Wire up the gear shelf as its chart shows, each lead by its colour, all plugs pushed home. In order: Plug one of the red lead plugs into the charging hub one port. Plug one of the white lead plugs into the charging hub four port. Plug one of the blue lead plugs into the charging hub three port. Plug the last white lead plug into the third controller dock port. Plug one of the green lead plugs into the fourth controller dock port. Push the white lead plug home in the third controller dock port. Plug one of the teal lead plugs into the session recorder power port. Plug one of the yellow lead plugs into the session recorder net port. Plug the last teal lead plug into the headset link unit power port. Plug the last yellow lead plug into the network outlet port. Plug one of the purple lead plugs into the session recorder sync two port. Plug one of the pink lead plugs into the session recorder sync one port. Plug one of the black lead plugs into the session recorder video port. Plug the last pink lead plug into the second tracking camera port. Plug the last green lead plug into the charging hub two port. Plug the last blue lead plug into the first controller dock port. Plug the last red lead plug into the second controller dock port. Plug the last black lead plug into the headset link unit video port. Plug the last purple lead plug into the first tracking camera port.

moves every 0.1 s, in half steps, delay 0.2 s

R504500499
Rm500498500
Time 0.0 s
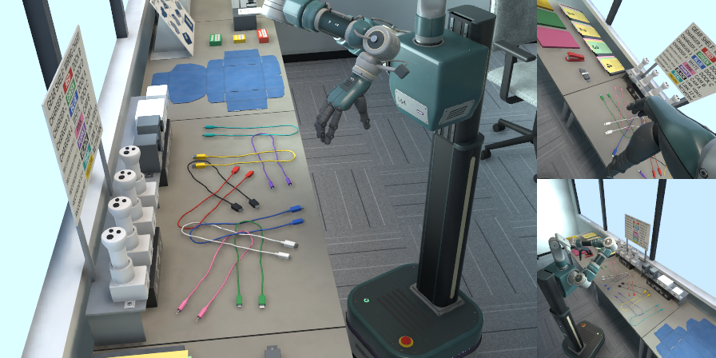C534 R539698584501600501412501453096t515488623i521606624m504606625r487607622l472604602e506642658

Ri498500500m500481499r500489501l500498501
Ri496500500m500456485r500458494l502476507
Ri495500500m502444462r502436467l506446496
Rm502458456r503448447l507438468
Ri498500500m502482468r502476456l504462454
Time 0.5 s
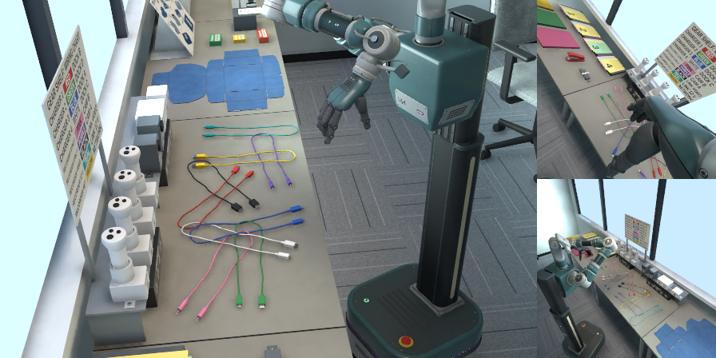C534 R539698584501600500412501453086t515488623i518605624m504573618r487578620l473590608e506642658

Rm501496486l502488462
R502500499m500499494l500500484
Rm500500496r500501495l501500494
Rm500500497r500500498 B499497506
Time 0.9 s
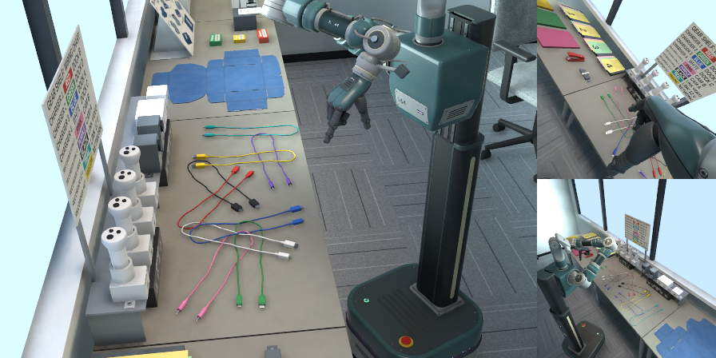C534 R539698584501600500412501453072t515488623i516605624m506544578r490540571l478539563e506642658

Rr500500498 B496490521
Rr500500498 B493481539
Rr500500498 B491474553
B490472557
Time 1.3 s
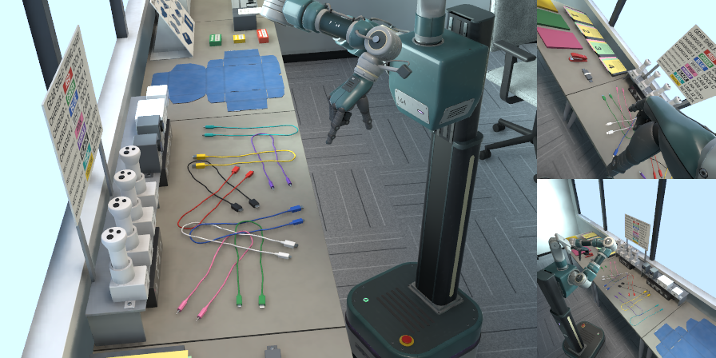C534 R541698583501600501414501450072t515488623i516605624m506544575r490540568l479539559e505642657

B491475551
B493482537
B497491518
B497495512
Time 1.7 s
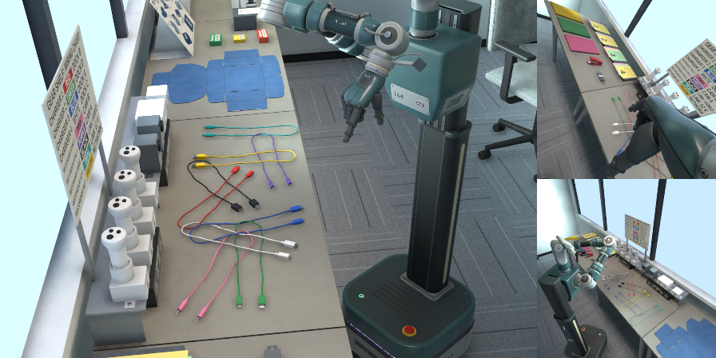C534 R550698586501600500423501437072t515488623i516605624m506544575r490540566l479539559e503642652

B494491522
B488482541
R503496508 B484475554
B483473556
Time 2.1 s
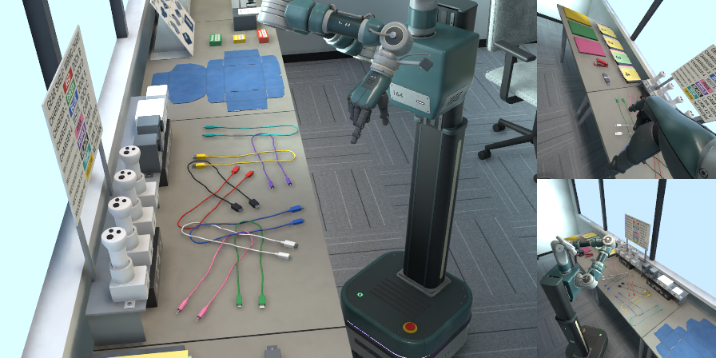C534 R554698586501600501427501432072t515488623i516605624m506544575r490540566l479539559e503642650

B486476548
B491484532
B496494515
B496496513
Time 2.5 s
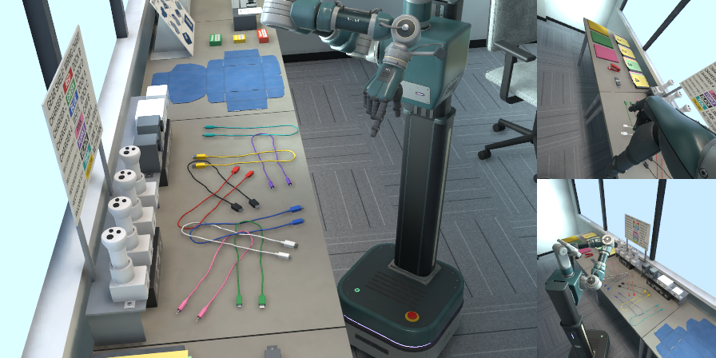C534 R564698593500600500438501422072t515488623i516605624m506544575r490540566l479539559e504642646

B490491528
B483483547
B479478556
B479478554
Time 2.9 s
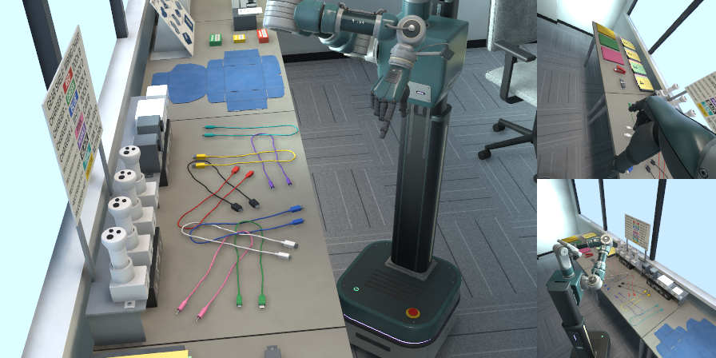C534 R570698593500600501443501418072t515488623i516605624m506544575r490540566l479539559e506642644

B483482544
B491490527
hold
hold
